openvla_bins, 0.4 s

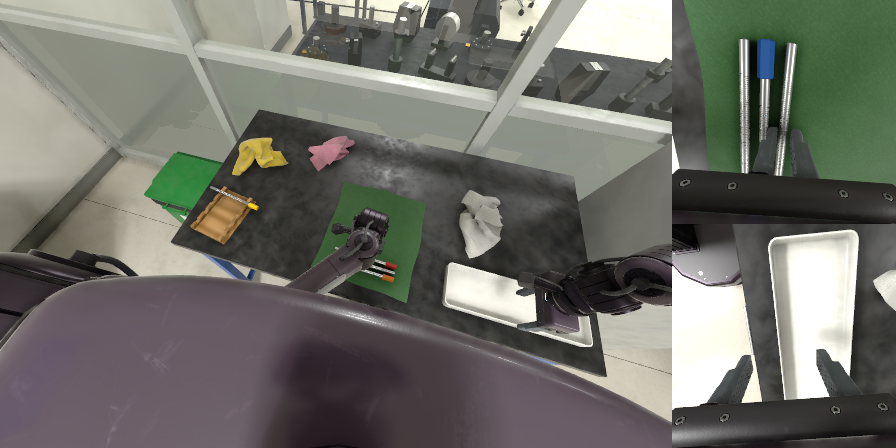R 445 202 599, 0 46 89, 29 -85 44, 71. L 87 97 785, 0 47 89, 32 -84 44, 14. Base. Head 15 62. Camera 1558, 0 -47 -88

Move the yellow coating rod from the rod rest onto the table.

128 128 128 128 128 128 165 127 118 111 128 128 128 39 128 128 128 128 128
